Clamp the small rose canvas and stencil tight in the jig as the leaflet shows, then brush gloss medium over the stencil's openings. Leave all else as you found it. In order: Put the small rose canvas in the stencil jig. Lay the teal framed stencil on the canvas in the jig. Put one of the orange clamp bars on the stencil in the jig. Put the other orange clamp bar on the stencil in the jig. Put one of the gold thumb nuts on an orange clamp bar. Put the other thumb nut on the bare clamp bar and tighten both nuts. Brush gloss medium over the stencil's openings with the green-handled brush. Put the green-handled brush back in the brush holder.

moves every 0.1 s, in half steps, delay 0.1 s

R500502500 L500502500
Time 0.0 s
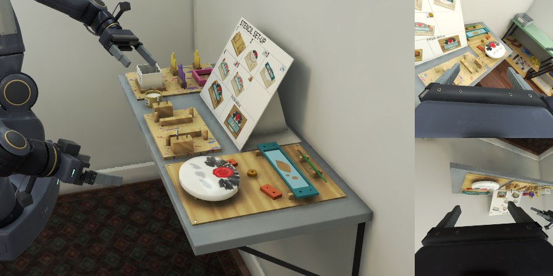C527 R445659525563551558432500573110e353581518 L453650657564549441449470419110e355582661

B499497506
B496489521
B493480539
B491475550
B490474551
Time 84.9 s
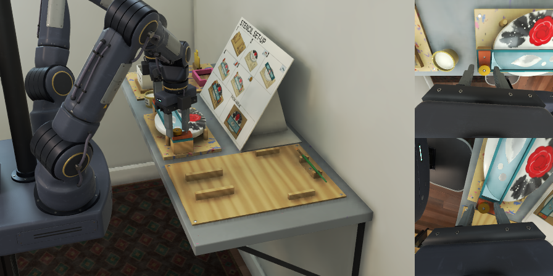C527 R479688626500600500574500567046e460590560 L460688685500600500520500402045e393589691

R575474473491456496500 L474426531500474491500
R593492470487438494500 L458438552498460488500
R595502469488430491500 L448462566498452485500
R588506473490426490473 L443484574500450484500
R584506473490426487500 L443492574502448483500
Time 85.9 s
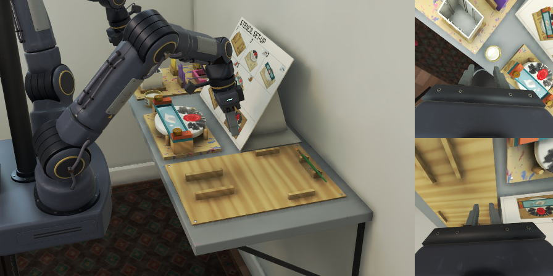C527 R521684614524597497469511594019e472598551 L437671716523596512583487445045e374579659

R567502485502426483500 L448494566511448487500
R568502486504426484500 L446494570512448489500
R570504485504426484500 L444494571515446489500
R568504486507428484500 L442494572516448491500
R568504486508426486500 L438492577516448491500
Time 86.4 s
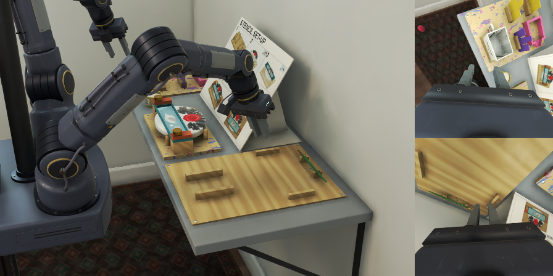C527 R540685610533593519418518554019e478606538 L423669735523591534597479488045e376579656

R570504485510426490500 L434492582515450494500e524498509
R576504484513426490500 L430492584516454496500e525500520
R580512482513428490500 L437494575514462497500e518502524
R577526481514430492500 L451496556508474498500
R560540484512444493500 L469498534504486500500
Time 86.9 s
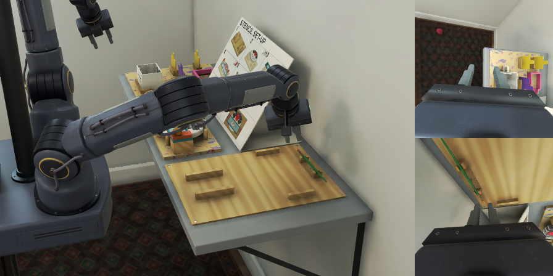C527 R560687606518586547403523494019e492632529 L407667756510585552593473525045e380579661

R532550488507464496500 L486500515
R510538497503482498500
R500518500
hold
hold
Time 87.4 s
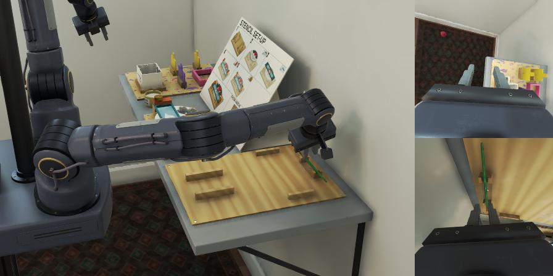C527 R567695604507583555407526473019e496643531 L404667759508584554592473528045e380579662

hold
R498514501
R498530501499500498500
R498536501
R498532501
R498518501
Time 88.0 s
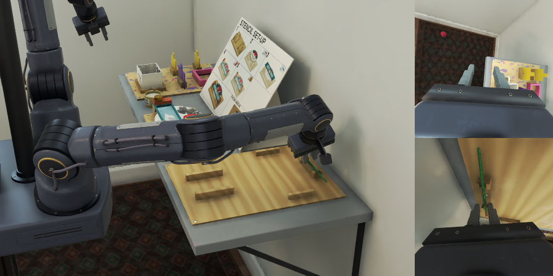C527 R567701605508584554407526473019e496646531 L404667759508584554592473528045e380579662

hold
hold
R499500498500500500482
hold
hold
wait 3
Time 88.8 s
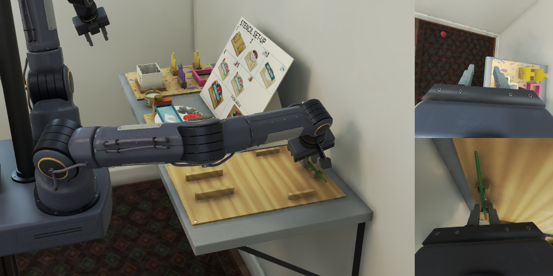C527 R567702605508584554407526473019e496646531 L404667759508584554592473528045e380579662

hold
hold
hold
hold
R495476499
R488450495499500498500
